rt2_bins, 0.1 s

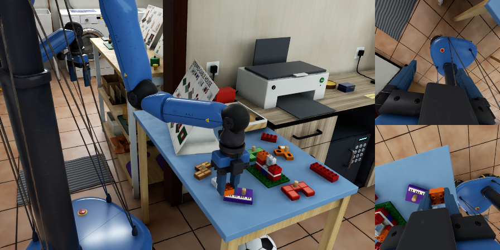R 91 -637 78, 0 0 -100, -85 53 0, 31. L 223 222 173, 0 0 -100, 0 -100 0, 94. Base. Camera -544 -950 631, 72 53 -45, 60 -80 3

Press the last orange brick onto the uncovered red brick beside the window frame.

0 144 124 135 127 128 131 197 128 128 128 128 128 128 0 128 128 128
